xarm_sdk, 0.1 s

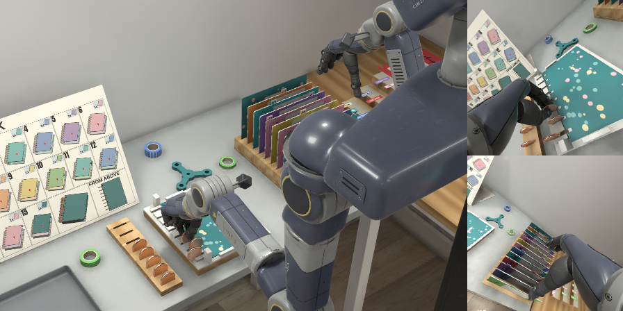R 482 -220 1127, 0 0 -100, 100 0 0, 96, tips 15 -12 123, 21 106 124, 4 106 125, -13 107 122, -28 104 102. L 500 180 858, 0 0 -100, -100 1 0, 0, tips 14 -40 124, 23 -55 125, 6 -54 125, -10 -42 56, -22 -42 51. Base. Camera -526 851 2049, 62 -48 -62, -59 -81 3
right.set_servo_cartesian([481.6, -219.8, 1126.8, -179.9, 0.0, 90.0])
right.set_gripper_position(850)
right.move_thumb(14.9, -11.9, 123.1)
right.move_index(21.1, 105.6, 124.2)
right.move_middle(3.9, 106.2, 125.3)
right.move_ring(-12.6, 106.7, 121.6)
right.move_little(-28.2, 104.4, 102.2)
left.set_servo_cartesian([499.6, 179.6, 857.5, 180.0, 0.1, -90.4])
left.set_gripper_position(0)
left.move_thumb(14.2, -39.6, 124.0)
left.move_index(22.9, -54.6, 125.4)
left.move_middle(6.1, -54.5, 125.4)
left.move_ring(-9.9, -42.4, 56.1)
left.move_little(-21.7, -41.9, 51.2)
base.move(0.0, 0.0, 0.0)

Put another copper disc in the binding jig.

right.set_servo_cartesian([481.4, -219.8, 1126.9, -179.9, 0.0, 90.0])
left.set_servo_cartesian([499.6, 179.4, 856.7, 180.0, 0.1, -90.4])
left.move_thumb(15.9, -55.7, 117.4)
left.move_index(21.7, -47.6, 122.7)
left.move_middle(5.5, -46.5, 121.4)
left.move_ring(-10.4, -41.9, 56.6)
left.move_little(-21.0, -41.0, 52.0)
base.move(0.0, 0.1, 0.0)
